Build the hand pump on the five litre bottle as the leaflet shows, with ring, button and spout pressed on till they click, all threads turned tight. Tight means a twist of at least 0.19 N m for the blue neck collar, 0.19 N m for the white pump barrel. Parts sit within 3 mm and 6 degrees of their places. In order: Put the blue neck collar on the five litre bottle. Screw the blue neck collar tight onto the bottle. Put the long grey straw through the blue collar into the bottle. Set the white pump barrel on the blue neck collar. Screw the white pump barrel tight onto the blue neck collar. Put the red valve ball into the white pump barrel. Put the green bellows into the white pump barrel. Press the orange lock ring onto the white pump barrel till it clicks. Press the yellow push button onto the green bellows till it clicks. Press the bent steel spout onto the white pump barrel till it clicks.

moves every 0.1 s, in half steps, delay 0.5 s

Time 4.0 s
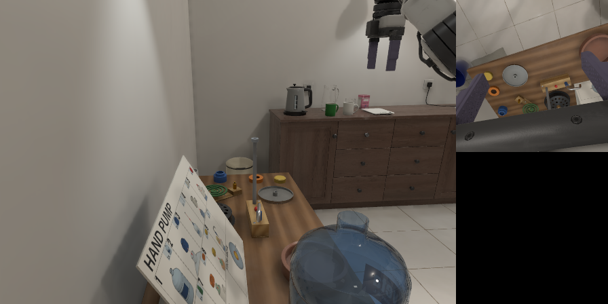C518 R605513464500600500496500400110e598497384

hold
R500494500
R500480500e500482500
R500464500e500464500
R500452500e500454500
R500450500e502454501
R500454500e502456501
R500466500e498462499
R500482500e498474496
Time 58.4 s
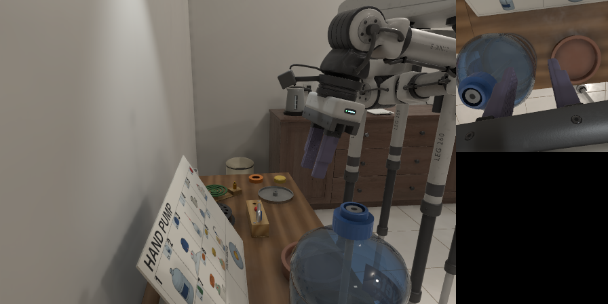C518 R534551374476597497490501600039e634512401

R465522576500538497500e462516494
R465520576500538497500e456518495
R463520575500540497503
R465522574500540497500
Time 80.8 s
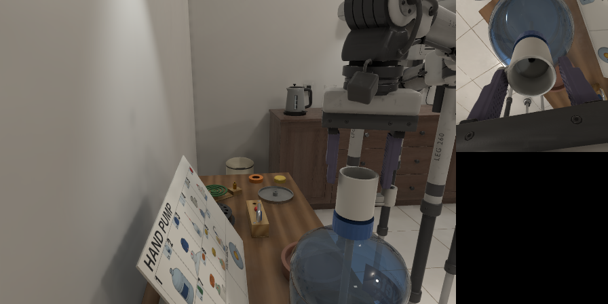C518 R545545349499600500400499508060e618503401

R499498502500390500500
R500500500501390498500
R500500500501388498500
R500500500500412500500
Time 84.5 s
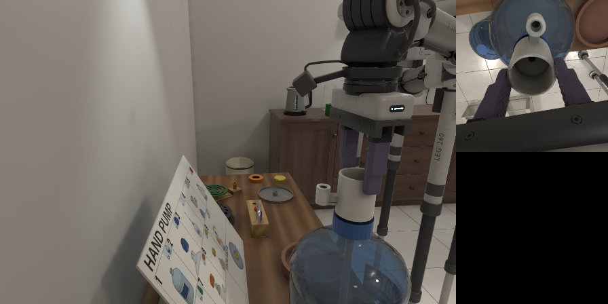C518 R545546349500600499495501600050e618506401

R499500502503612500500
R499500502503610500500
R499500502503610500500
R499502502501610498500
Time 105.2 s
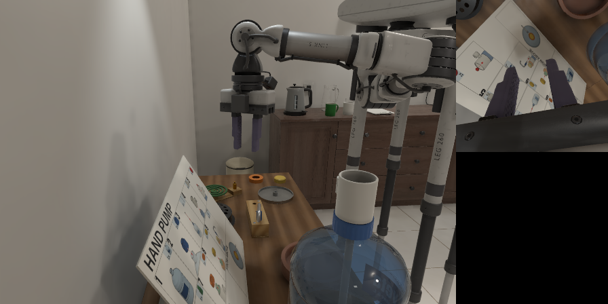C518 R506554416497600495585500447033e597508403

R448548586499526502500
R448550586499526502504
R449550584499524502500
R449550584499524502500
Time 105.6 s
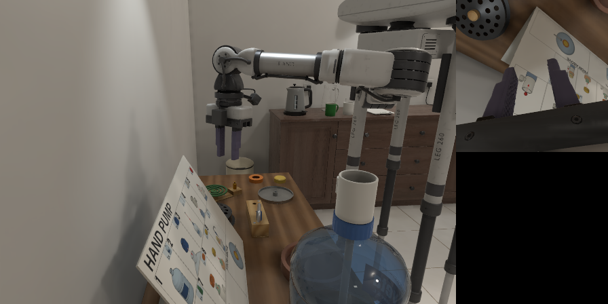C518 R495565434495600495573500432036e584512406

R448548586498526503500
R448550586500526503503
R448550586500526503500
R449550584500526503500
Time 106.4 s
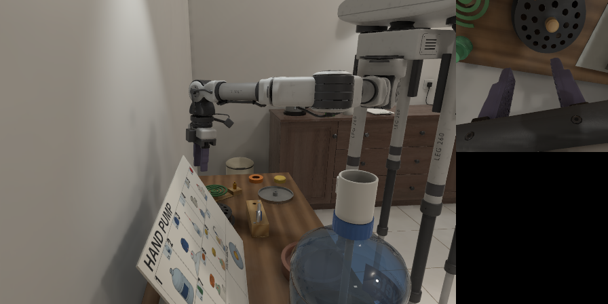C518 R474587471491600496543500410043e554523423

R456542572500522503500
R465532556500518503500
R482518531
R494506511
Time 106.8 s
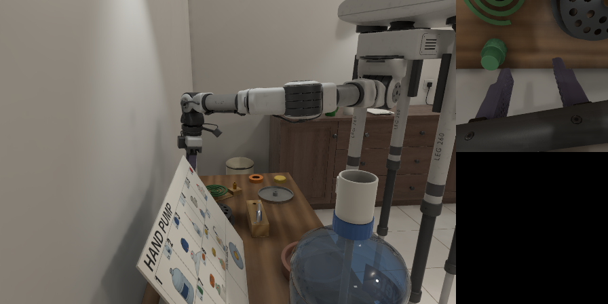C518 R463597490489599497525500403047e542529438

hold
hold
R500528500
R500554500
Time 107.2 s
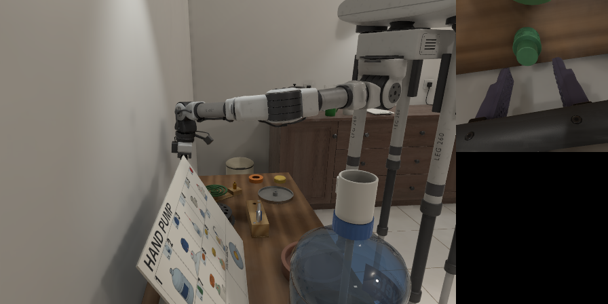C518 R456604502488599498513499401047e535533449

R501560498501502498500
R500544500
R501524498
R500508500
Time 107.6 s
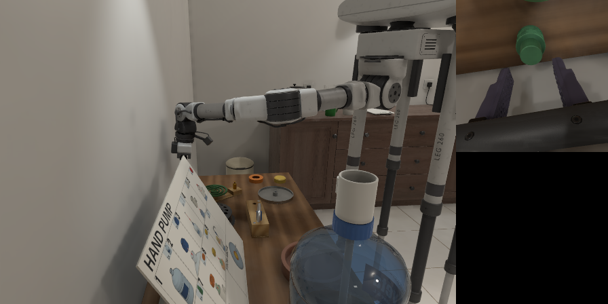C518 R456605502487599498513500401047e535534449

hold
R502500501500500500478
hold
hold
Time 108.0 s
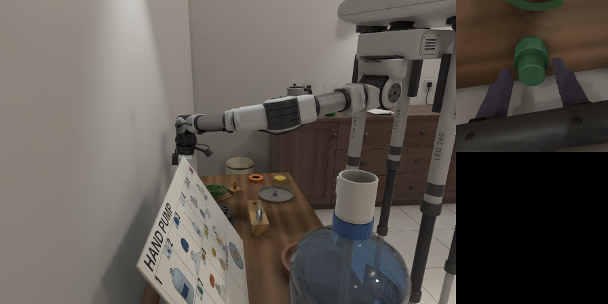C518 R456616502488599499512500401047e535540450

hold
hold
hold
hold
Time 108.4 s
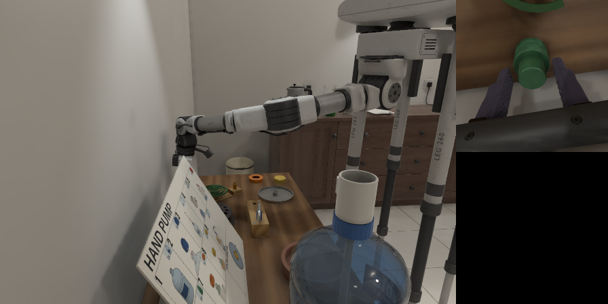C518 R456616502488599499512500401047e535540450

R500500500500500500496
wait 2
R501468496500494500500
R506434489500488500500
R516412472500482500500e519458462
R528410456500478500500
R536414439500474500500
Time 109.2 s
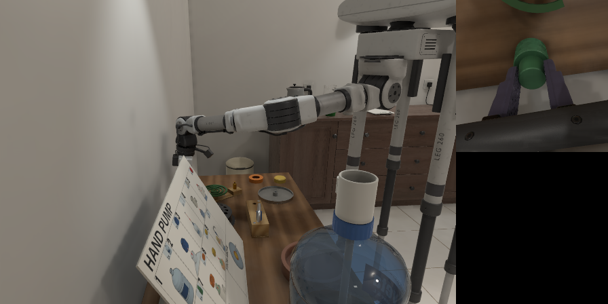C518 R456616502488599499512500401028e535540450

R542422431500474500500
R545426424500474500500
R547432420501474498500
R549436419500474497500
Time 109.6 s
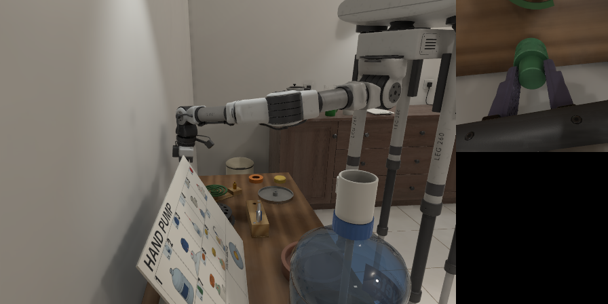C518 R458602498487599498522500402028e539531443

R549438419498474499500
R548440416500474500500
R548440416500474500500
R550440417501474498500
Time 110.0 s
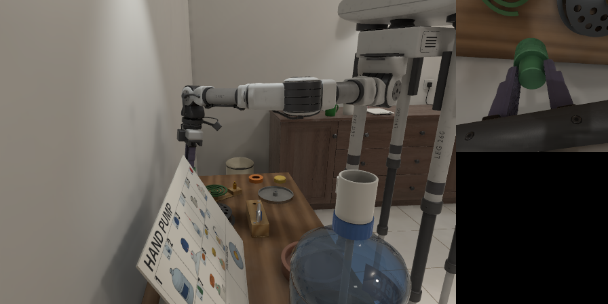C518 R467586483487599495540501408028e549522429

R549438419501474498500
R549438419500474500500
R550440417498474499500
R550440417498474499500
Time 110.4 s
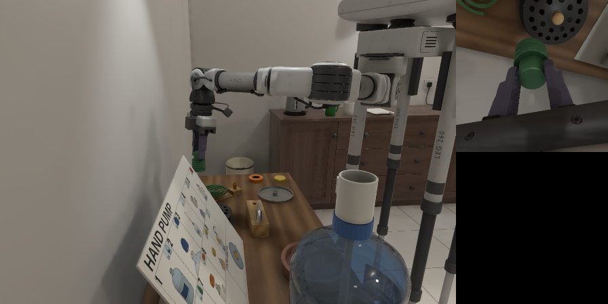C518 R477573465489599493557501418028e562514418

R550440420501474498500
R551440418500474500500
R550440417500474500500
R550440417500474500500e556482492
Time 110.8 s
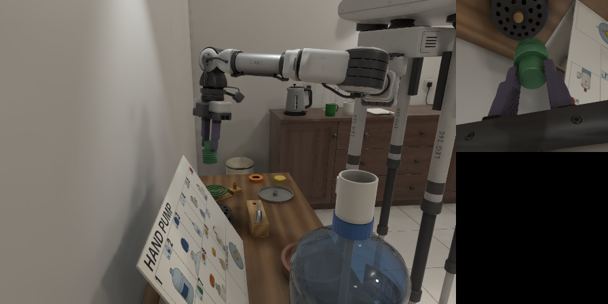C518 R488559447490599491572501430028e576507410

R551444416500474500500e554482495
R552450414498474499500
R555454411498474499500
R555460411500474500500
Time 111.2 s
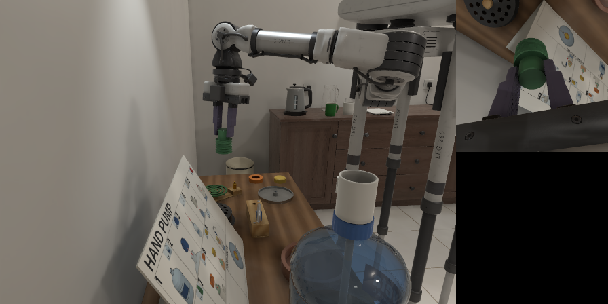C518 R498546430492599490584501446028e590501406

R555466406501474498500
R557474405500474500500
R558480406500474500500
R558484406500472500500
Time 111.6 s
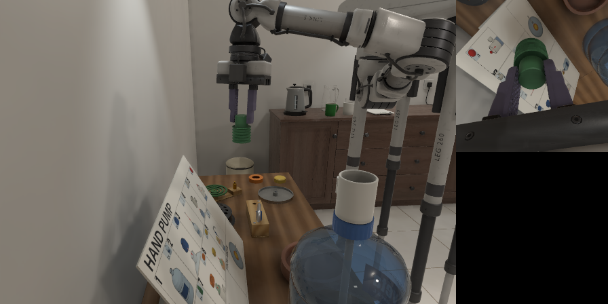C518 R509535411494599488593501463028e601497405

R558490403498474499500
R558498403498474499500
R558502403500474500500
R558504403500474500500
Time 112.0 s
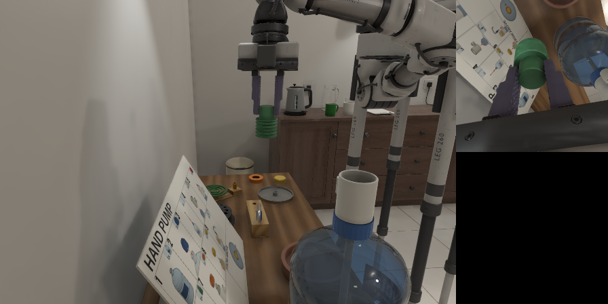C518 R521528391497599488598501481028e611496404

R558504406498474499500
R549504419498478499500
R537502438500484500500
R521502466500490500500
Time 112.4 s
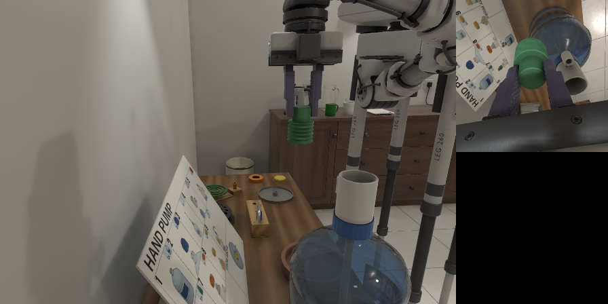C518 R533526371499599488600501501028e616496404

hold
hold
hold
R496514499
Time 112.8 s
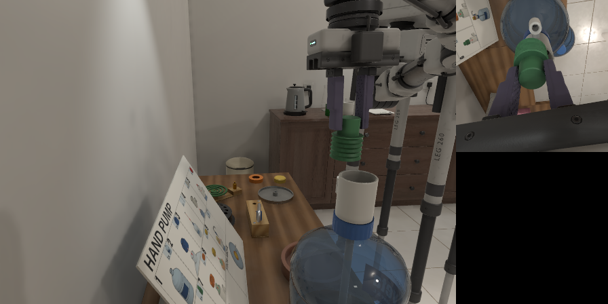C518 R544527352502599489598501518028e617497404

R492530497
R492542497
R498546499
R501546498
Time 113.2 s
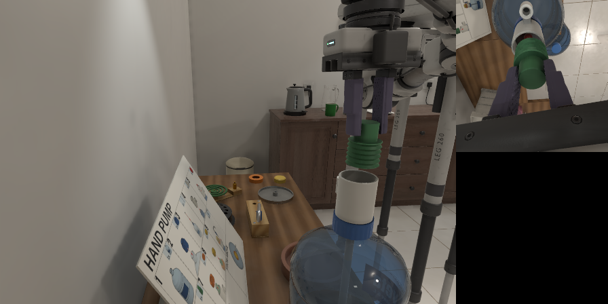C518 R546527349502599488598501521028e617497404

R500542500
R499526502
hold
hold
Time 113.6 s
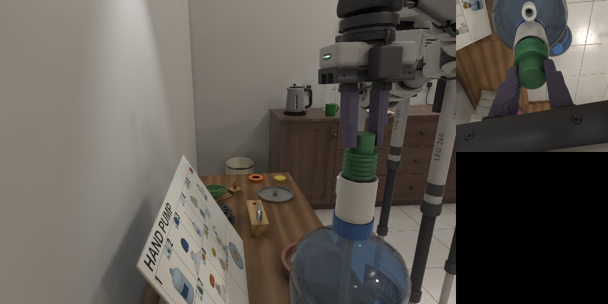C518 R545532349502599488598500521028e617500403

hold
R500500500500500500511
hold
hold
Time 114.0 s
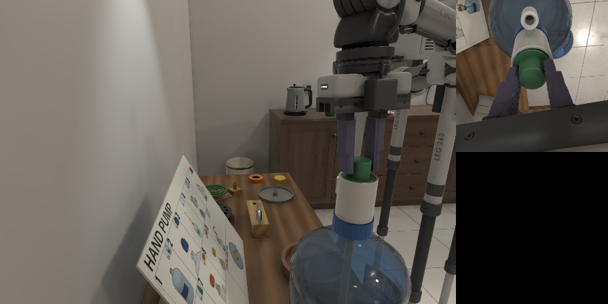C518 R545541349502599488598501521028e619504401

hold
hold
hold
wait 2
R500474500
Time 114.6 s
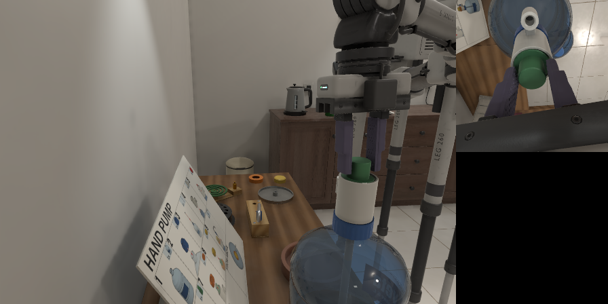C518 R545541349502599488598501521039e619504401

R499448504
R496428525
R496430549500500500503
R492458577
R491496596503500500505
R490524603
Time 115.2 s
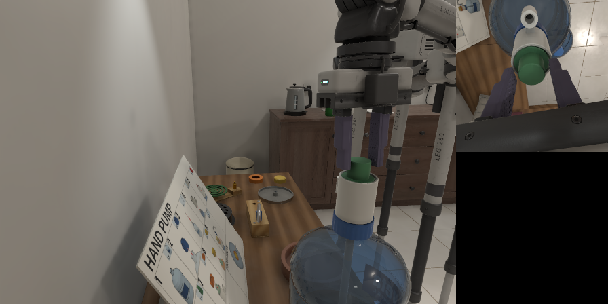C518 R545535349502599488598501521039e618501402

R489538602
R490544600
R490548600504500501504
R489550597
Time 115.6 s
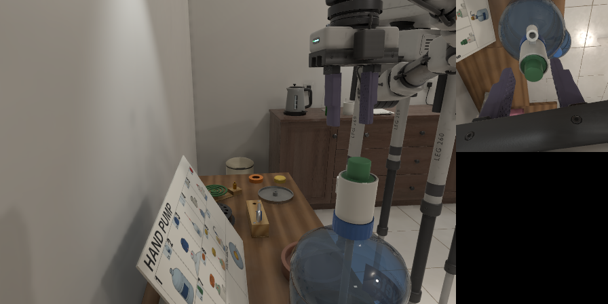C518 R543527364502599489598501521044e622496404

R488552599503500500503
R488552599502500501500
R489552597
R489552594504500501500
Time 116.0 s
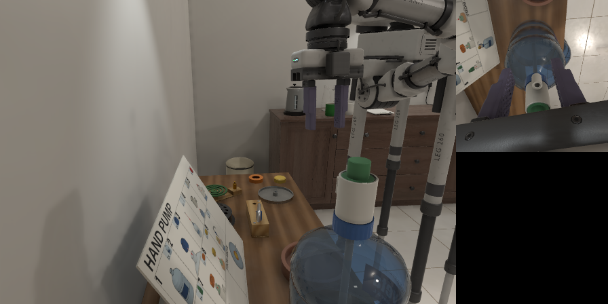C518 R542534383502599489598500521048e627497404

R488552596504500501504
R488550596
R489550597
R489550597503500500500
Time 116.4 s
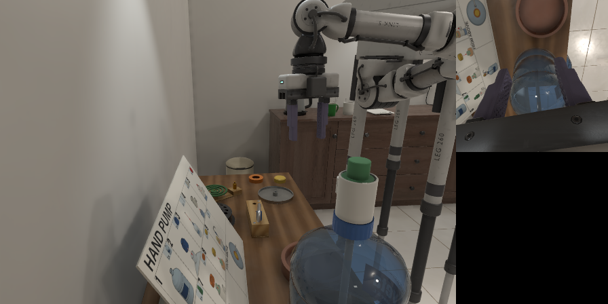C518 R540546406501600491598501521051e629500403

R489550597503500500504
R488550596
R488550596502500501500
R489550597
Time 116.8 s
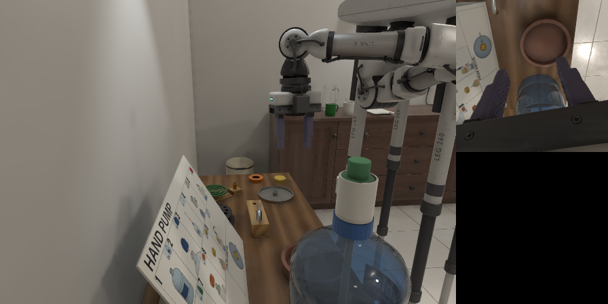C518 R538556424501600492598501521055e625502402

R491550596504502501505
R489550597
R488552596
R489552597502500501500
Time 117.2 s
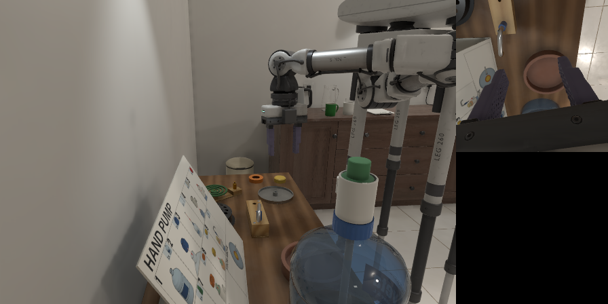C518 R536567445501600493598500521059e614503402

R489550597503500502504
R489548597
R491550596
R488550596503500500500
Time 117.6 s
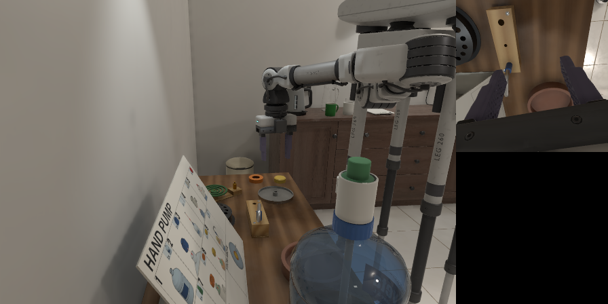C518 R534579469501600495598500521064e592506404

R488550596503500500504
R489550597e410546563
R489550597503500502503e417546570
R489550597
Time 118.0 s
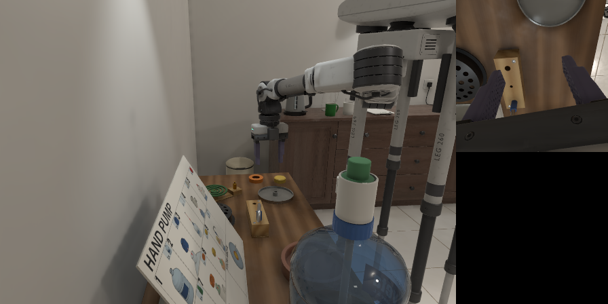C518 R532590489500600496598500521068e571511412

R491550596
R491550596
R489548594503500500500
R490542583
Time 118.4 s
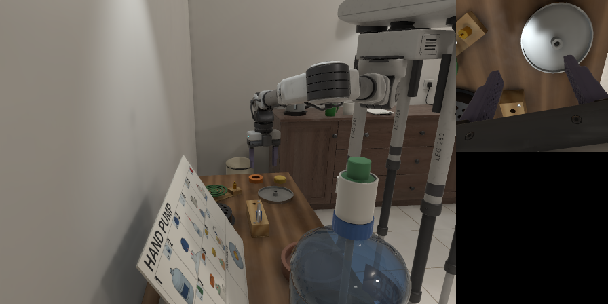C518 R530601510501600498598500521075e552520426

R494534565503500502503
R498520536
hold
hold
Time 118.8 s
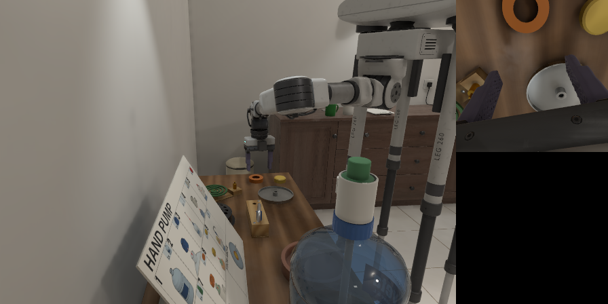C518 R528610528500600498598500521075e541526440

hold
hold
hold
R499524502
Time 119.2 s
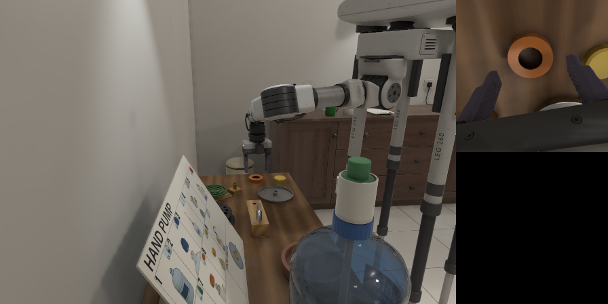C518 R527616539500600499598500521078e534532452

R498546503
R498552503
R499540502
R500522500
hold
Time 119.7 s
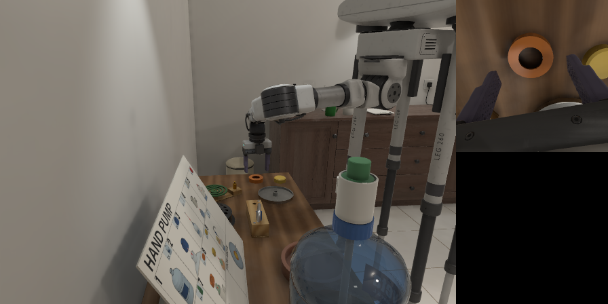C518 R527618539500600500598500521078e534533453

hold
R500500500501500498460
R500500500501500498460
R500500500500500500460
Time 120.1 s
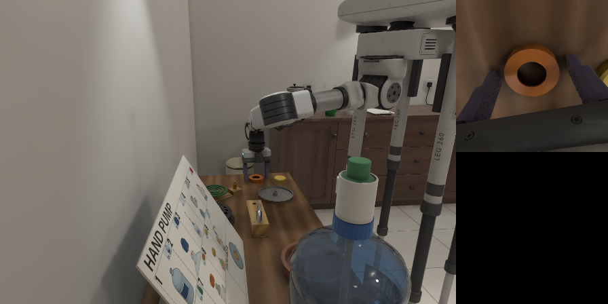C518 R527626540500600500598500521078e533538454

R500500500
R500500500500500500460
R500500500500500500490
R500500500500500500490
R500500500500500500490
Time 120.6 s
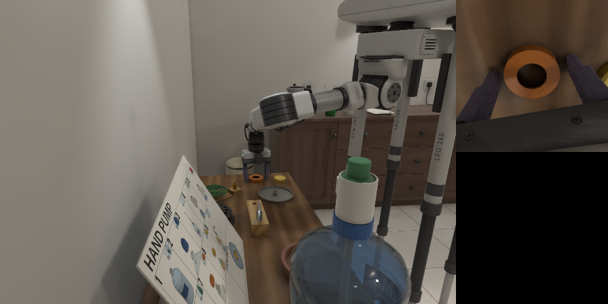C518 R527626540500600500598500521071e534538454

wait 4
R499468494
R501436486
R504414465
R508412443
R508418426e544450425
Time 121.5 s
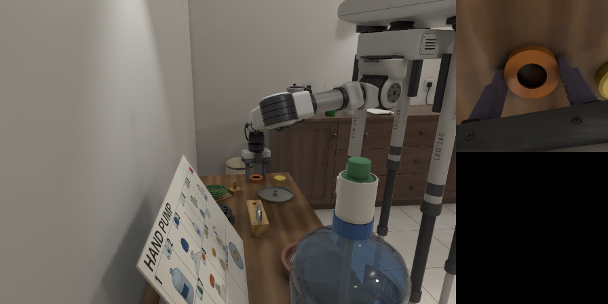C518 R527626540500600500598500521058e534538454

R509426414e555456421
R510434407
R511442403
R512446401
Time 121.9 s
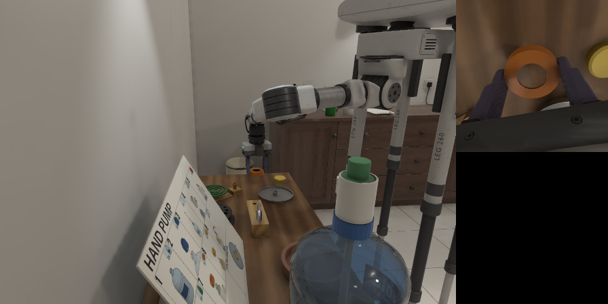C518 R527613535500600500598500521058e537527445

R510446400
R510448400
R511448398
R511448398
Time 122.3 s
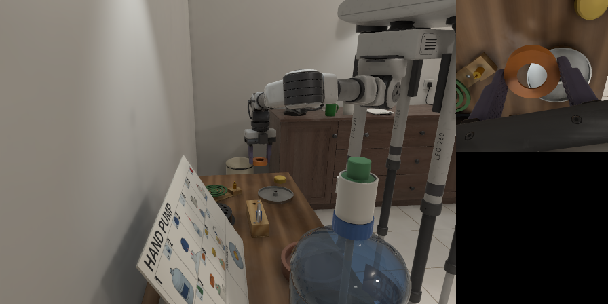C518 R529597516500600501598500521058e551518427

R510446400
R510448400e600490463
R510448400
R510448400
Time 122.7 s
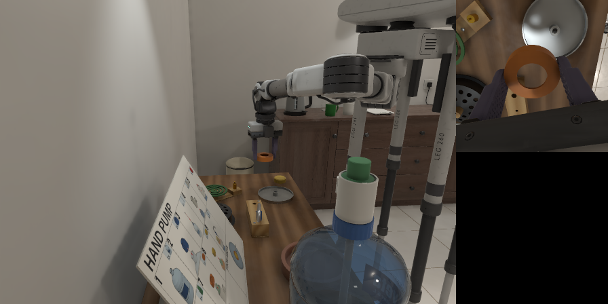C518 R531587497500600501598500521058e566513415

R512446401498498499500
R512446401
R510448400
R510448400
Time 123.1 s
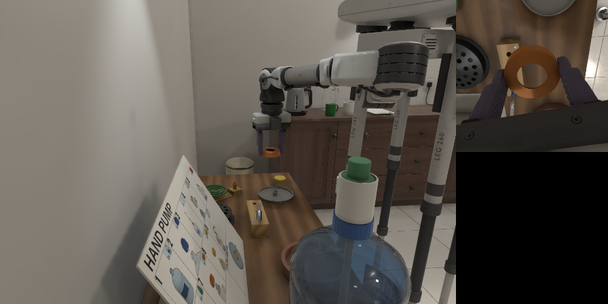C518 R533574473500600501598500521058e594508403

R512448401
R512448401
R510448400
R510448400
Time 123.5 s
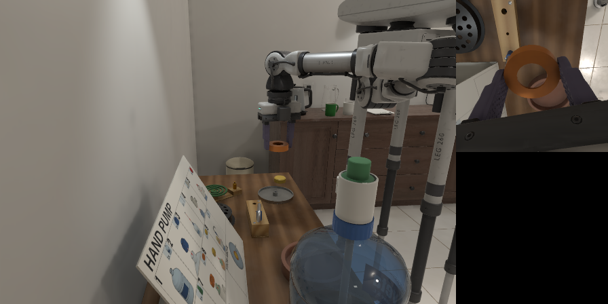C518 R535563452500600500598500522058e612506401

R512448401
R511450398500500500500
R513456397e513476510
R511460396e509462514
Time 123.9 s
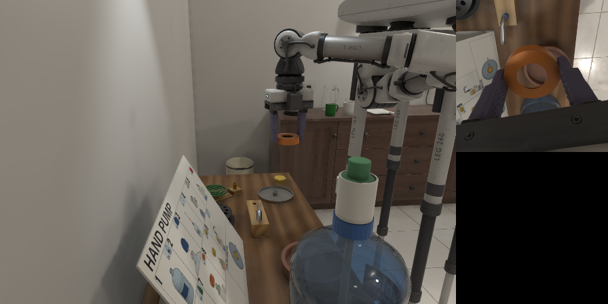C518 R537552431500600500598500522058e623505401

R512464394e500470510
R512468391
R510476390
R510482390
